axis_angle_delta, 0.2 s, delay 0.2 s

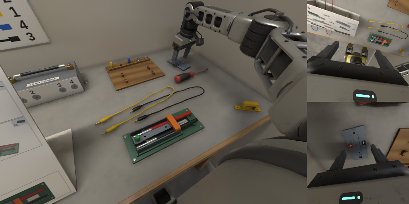R 573 -467 37, 15 3 -99, -16 99 0, 75. L 335 69 394, 0 0 -100, 0 -100 0, 110. Base. Head -30 47. Camera 109 -40 373, 59 -34 -73, -50 -86 0

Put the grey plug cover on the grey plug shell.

right position: 0.0 0.0 -2.0; rotation: -0.08 -0.50 0.86 0.1
left position: 0.0 0.0 0.0
head: 0.0 -0.1
